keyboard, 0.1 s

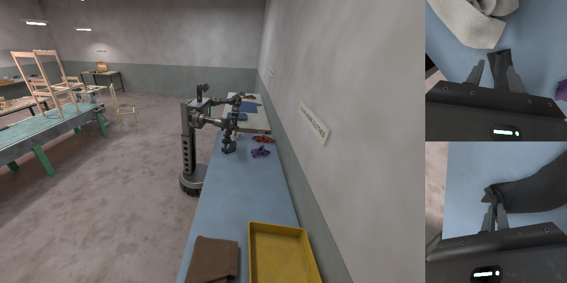R 167 1122 1764, -17 98 -11, 82 20 54, 7. L 292 1066 2018, 0 100 0, 82 0 -57, 50. Base. Camera 1180, 1 50 86, 100 -2 0

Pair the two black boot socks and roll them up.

R> d5 f2 w3 k1 j2
